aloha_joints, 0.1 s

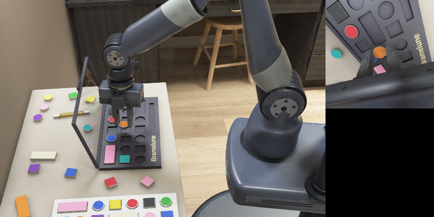R joints -3 29 96 3 54 93, 470 30 53, 0 4 -100, -100 4 0, 26. Torso joints 409. Base. Camera 252 829 781, 10 -76 -64, -99 -13 -1
[-0.050, 0.514, 1.678, 0.051, 0.942, 1.628, 0.23, 0.409, 0.000, 0.000, 0.000]

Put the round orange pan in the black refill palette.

[-0.165, 0.516, 1.694, 0.018, 0.929, 1.639, 0.19, 0.409, 0.000, 0.000, 0.000]
